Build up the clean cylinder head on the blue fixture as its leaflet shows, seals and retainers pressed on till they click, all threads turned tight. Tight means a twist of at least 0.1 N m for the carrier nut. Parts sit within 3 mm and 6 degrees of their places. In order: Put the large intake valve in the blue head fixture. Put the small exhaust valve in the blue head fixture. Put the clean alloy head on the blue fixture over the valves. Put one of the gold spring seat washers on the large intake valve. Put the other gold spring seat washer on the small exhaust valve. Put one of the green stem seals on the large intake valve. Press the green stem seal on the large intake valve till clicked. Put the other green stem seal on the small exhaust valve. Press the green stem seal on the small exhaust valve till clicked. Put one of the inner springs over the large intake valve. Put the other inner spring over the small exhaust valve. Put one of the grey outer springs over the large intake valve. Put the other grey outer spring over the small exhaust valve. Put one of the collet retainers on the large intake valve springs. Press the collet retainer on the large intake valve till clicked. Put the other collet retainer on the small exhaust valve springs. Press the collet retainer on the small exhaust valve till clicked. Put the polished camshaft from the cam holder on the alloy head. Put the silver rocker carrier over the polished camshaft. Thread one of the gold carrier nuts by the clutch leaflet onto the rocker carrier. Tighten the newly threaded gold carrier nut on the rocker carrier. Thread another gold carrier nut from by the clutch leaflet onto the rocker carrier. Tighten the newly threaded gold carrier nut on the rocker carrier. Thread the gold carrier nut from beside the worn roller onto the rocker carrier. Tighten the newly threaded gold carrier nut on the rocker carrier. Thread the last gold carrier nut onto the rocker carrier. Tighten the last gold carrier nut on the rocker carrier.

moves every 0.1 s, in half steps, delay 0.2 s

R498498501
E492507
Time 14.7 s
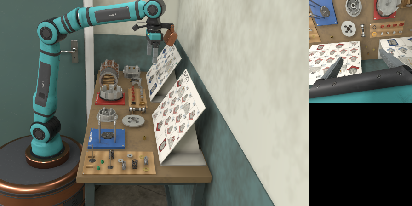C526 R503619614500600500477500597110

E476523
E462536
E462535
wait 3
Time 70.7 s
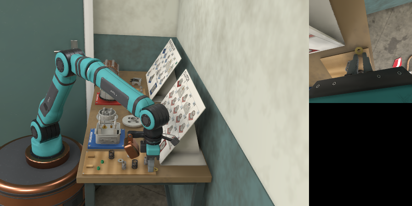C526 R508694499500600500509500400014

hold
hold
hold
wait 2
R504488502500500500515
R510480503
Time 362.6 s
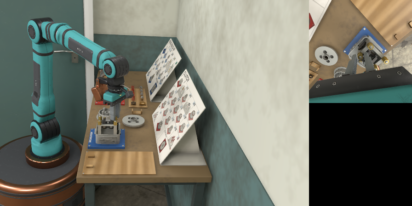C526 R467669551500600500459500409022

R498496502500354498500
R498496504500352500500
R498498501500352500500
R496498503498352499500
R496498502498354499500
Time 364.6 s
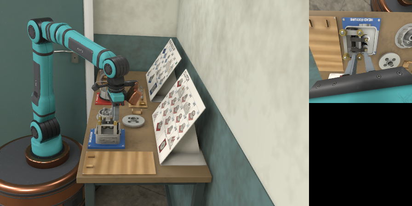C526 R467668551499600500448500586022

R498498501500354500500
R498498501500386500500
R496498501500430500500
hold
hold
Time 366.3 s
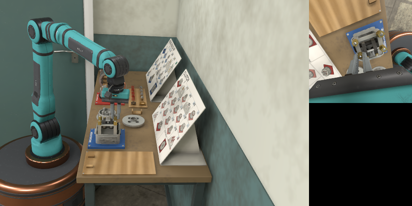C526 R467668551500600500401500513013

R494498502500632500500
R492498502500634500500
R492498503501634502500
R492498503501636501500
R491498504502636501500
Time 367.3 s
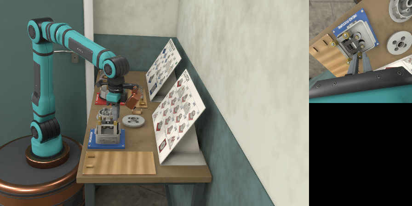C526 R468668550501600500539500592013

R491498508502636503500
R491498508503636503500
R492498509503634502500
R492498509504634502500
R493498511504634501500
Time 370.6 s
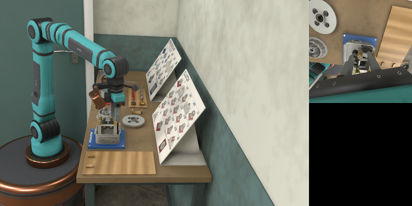C526 R467669550500600499544499410040

R498422508
R498404508
R498394504
R499394502
R497408501
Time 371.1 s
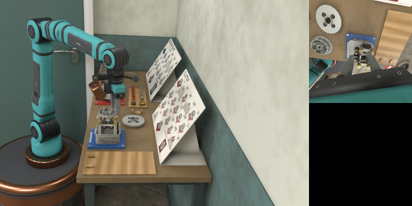C526 R467654551500600500544500410040

R497428501
R497456501
hold
R499490502
hold
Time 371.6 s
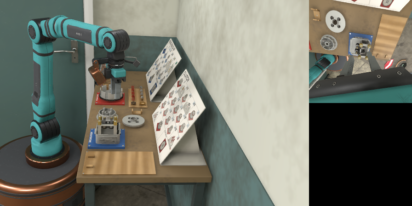C526 R467641551500600500544500410040

hold
hold
hold
hold
hold
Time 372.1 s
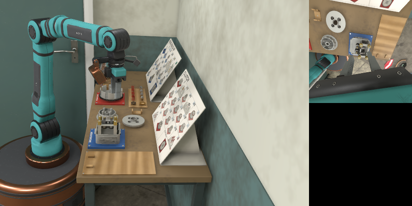C526 R467641551500600500544500410040

hold
hold
hold
hold
hold
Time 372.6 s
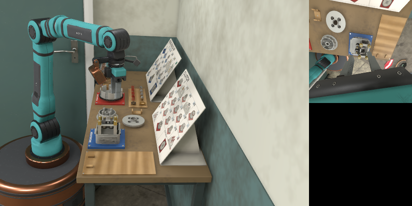C526 R467641551500600500544500410040

done
